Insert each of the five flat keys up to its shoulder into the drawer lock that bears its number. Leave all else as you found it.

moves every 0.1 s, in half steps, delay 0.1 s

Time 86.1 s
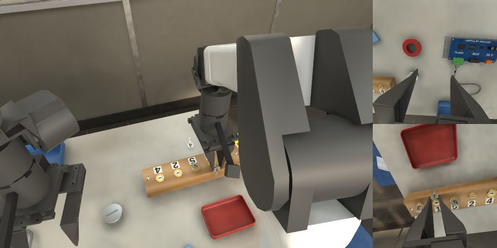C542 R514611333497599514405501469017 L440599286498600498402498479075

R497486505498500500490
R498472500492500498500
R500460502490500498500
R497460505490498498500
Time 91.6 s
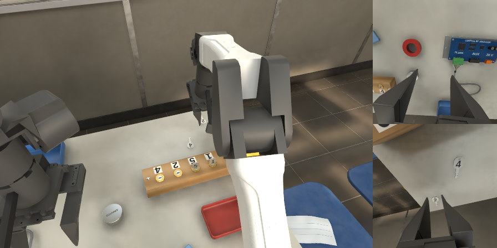C542 R511616380493592537402501479030 L440599286498600498402498479075

R500506523
R500506516502502500500
R500506515
R503506511500502500500
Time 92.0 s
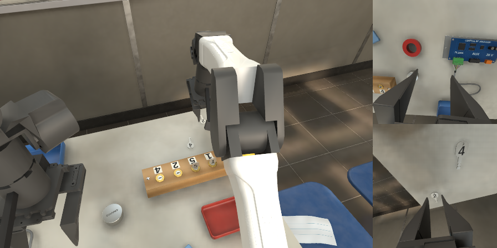C542 R510616385493591540402501480030 L440599286498600498402498479075

R500506510
R498506508500502500500
R499506504
R503504503500502500500
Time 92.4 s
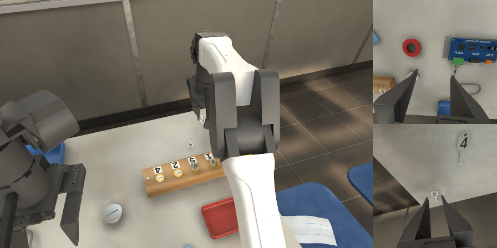C542 R510617387493591541402501481030 L440599286498600498402498479075

hold
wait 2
R501510502
R501516502500502502500
R500518500
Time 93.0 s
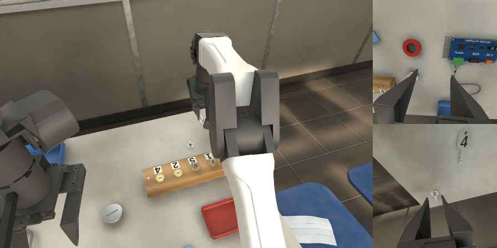C542 R511617387493591541402501481030 L440599286498600498402498479075

R500518498
R500516498
R500508502
R502512500
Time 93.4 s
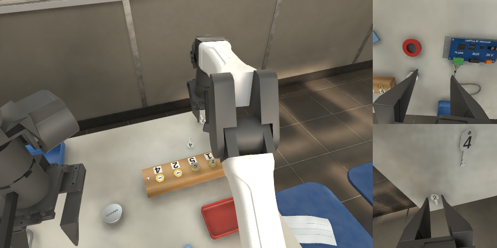C542 R510620387493591541402500482030 L440599286498600498402498479075

R502514500500500500485
R500516502500500500500
hold
R497514497498500501496
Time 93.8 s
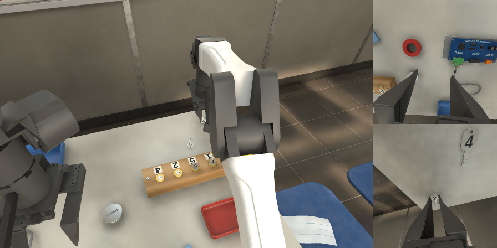C542 R511620388493591542402501482018 L440599286498600498402498479075

hold
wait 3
R490502481494498500500
R482490465492496498500
R473490442484494496500
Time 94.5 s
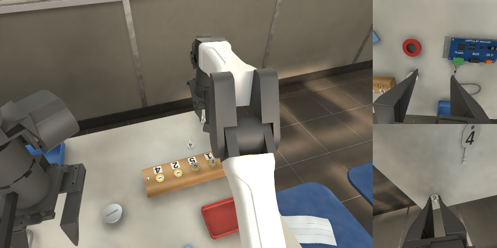C542 R510619386493591541402501481017 L440599286498600498402498479075

R465490427480494497500
R459488426480492497500
R460486430481490495500
R461490433481490495500
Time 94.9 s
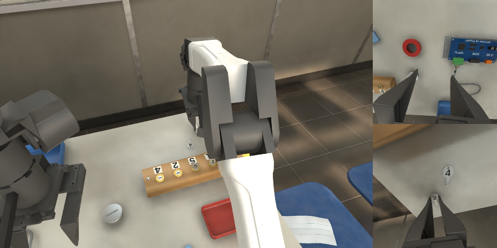C542 R504619374494595529403501477017 L440599286498600498402498479075

R465498434479490495500
R469502434481492495500
R472504439484492496500
R475508451488494497500
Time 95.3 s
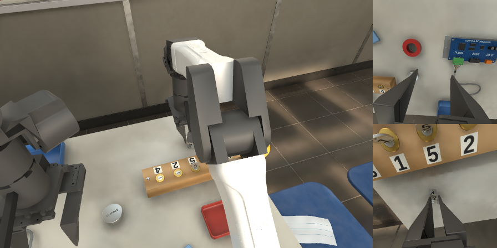C542 R496619361495599515405500470017 L440599286498600498402498479075

R481514462492496498500
R487518476
R495520486498500500510
R499512496500500500505
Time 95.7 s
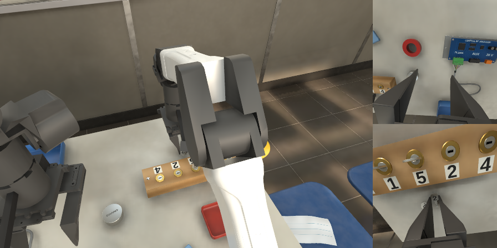C542 R493622354496600509405499468017 L440599286498600498402498479075

hold
hold
R499508496498500500493
hold
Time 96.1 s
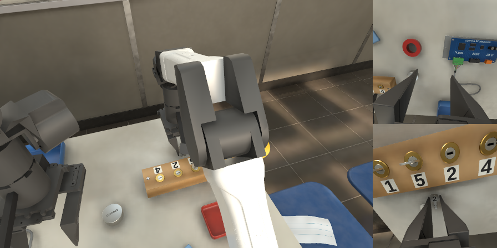C542 R493622354496599509405499468022 L440599286498600498402498479075

R497508495498500500495
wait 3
R499482498
R500458494
R498436477
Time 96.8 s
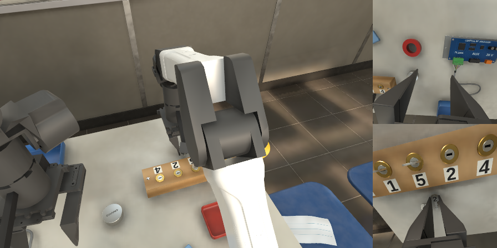C542 R493620353496600509405499468018 L440599286498600498402498479075

R498430452496500499500
R498430425494498499500
R501444405492500498500
R506470394490500498500
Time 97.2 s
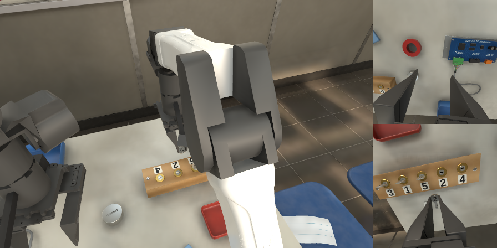C542 R493607340497600504405499467018 L440599286498600498402498479075

R508492393488500497500
R507504397488500497500
R505510406490500498500
R504526435484500496500
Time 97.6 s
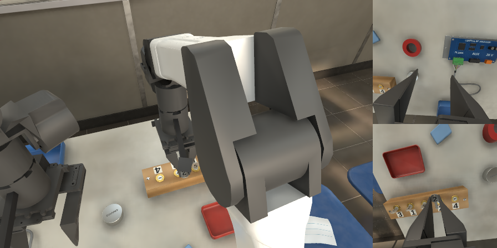C542 R494606322499600496405498468018 L440599286498600498402498479075

R507544465475500494500
R504560491471500491500
R500560502475500492500
R497542514484500496500
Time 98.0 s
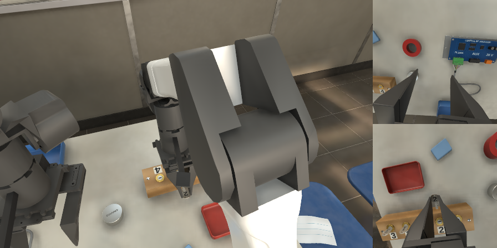C542 R495615315504598481405498468018 L440599286498600498402498479075

R495516519496500499500
R492490523512500503500
R493474521525502508500
R490466531538502514500
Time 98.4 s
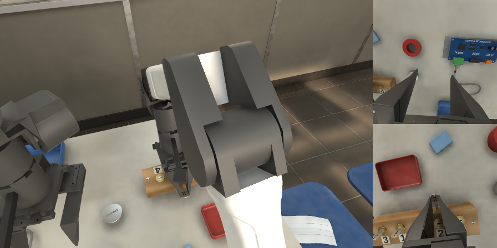C542 R494617318504598480405498468018 L440599286498600498402498479075

R483464543546500516500
R482470557548500516500
R478478564549500517500
R478486563542500513500
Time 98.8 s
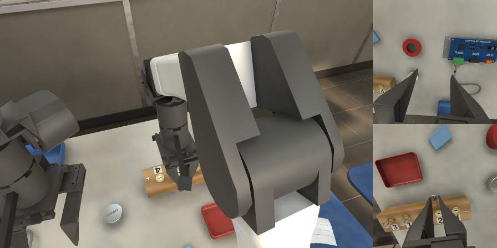C542 R494612320498600498405498468018 L440599286498600498402498479075

hold
hold
hold
R488496530
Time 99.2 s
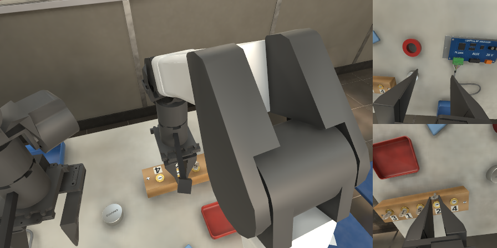C542 R492611325495599510406498467017 L440599286498600498402498479075

R487498534
R489498536
R488498532
hold
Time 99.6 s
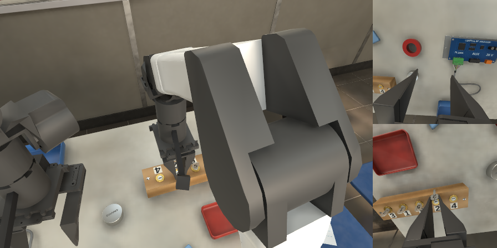C542 R491611327494599511405498467017 L440599286498600498402498479075

hold
R499484514508502502490
R503470503504502501500
R500458500
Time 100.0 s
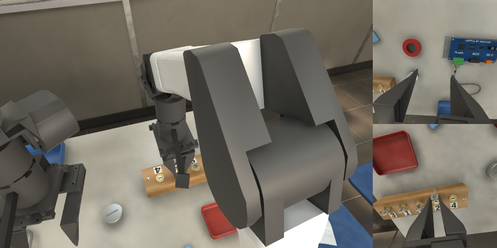C542 R492609327495599510405498468017 L440599286498600498402498479075

R499458506506500501500
R496470524
R491484535
R492496533
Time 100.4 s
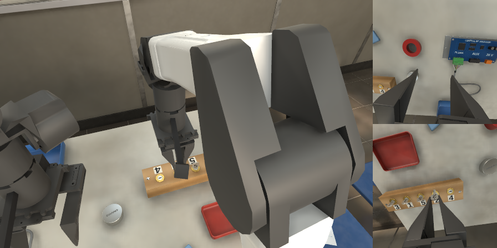C542 R491603329494599512405498468017 L440599286498600498402498479075

R497506520
R500510506
R501510502
hold
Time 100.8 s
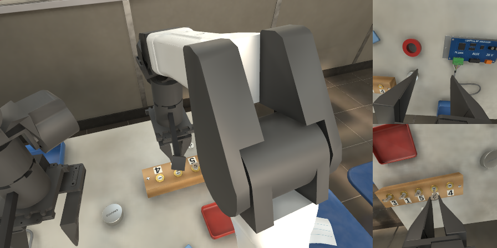C542 R490604332494599513405498468017 L440599286498600498402498479075

R502506500
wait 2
R504506499
R504508499
R504510499
R502512500
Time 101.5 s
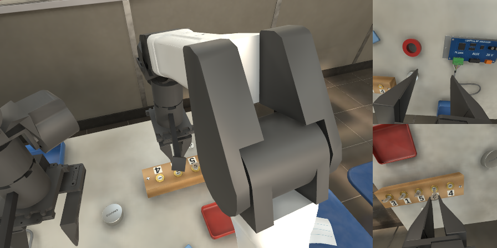C542 R490604332493599513405498468017 L440599286498600498402498479075

R502514500
R504514501
R502512499
hold
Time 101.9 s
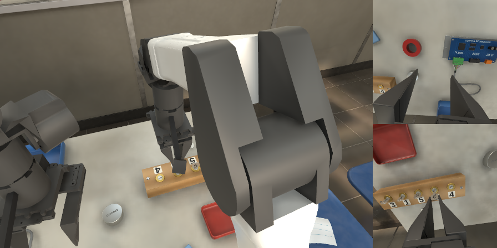C542 R490606332493599513405498468017 L440599286498600498402498479075

hold
hold
R502512499
R502522499
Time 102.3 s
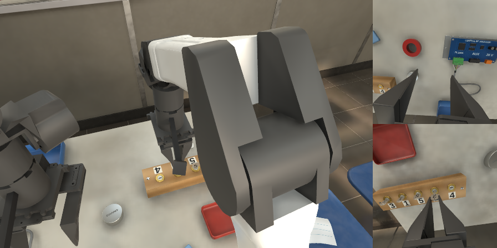C542 R490607332493599513405498468017 L440599286498600498402498479075

R502526499
R502526499
R502526499
R502524499
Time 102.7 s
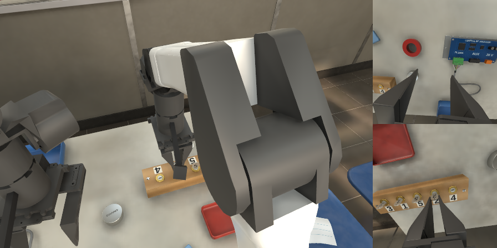C542 R490610332493599513405498468017 L440599286498600498402498479075

R500520498
hold
hold
R502514499
R498510500498500500513
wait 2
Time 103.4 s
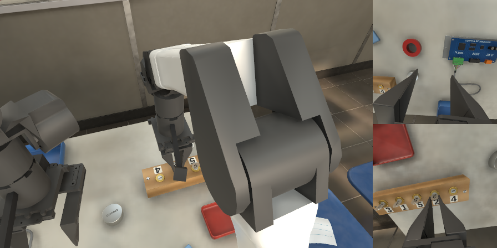C542 R490611332493599514405498467019 L440599286498600498402498479075

hold
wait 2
R501488502
R503470511500504500500
R513474540498510500500
